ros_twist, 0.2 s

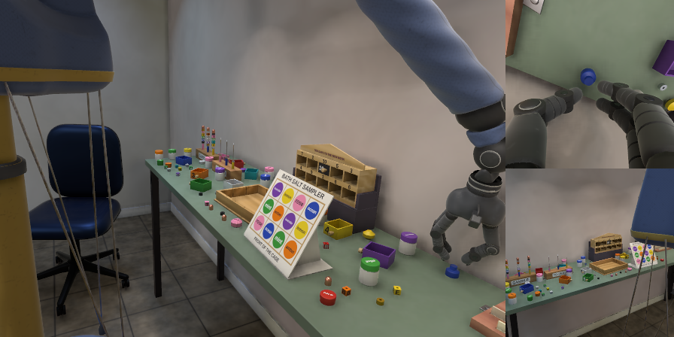R 450 -1045 56, 22 11 -97, 0 99 11, 22, tips 0 -23 176, 15 21 178, -15 22 178. Base. Camera -453 -1041 442, 81 53 -26, 55 -83 4

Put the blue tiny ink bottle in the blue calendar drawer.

twist: {linear: {x: -0.030, y: -0.009, z: -0.021}, angular: {x: 0.00, y: 0.00, z: 0.00}}
gripper: {position: 0.022}
thumb: {thumb_x: 0.000, thumb_y: 0.000, thumb_z: 0.000}
index: {index_x: 0.000, index_y: 0.000, index_z: 0.000}
middle: {middle_x: 0.000, middle_y: 0.000, middle_z: 0.000}
cmd_vel: {linear: {x: 0.000, y: 0.000}, angular: {z: 0.00}}
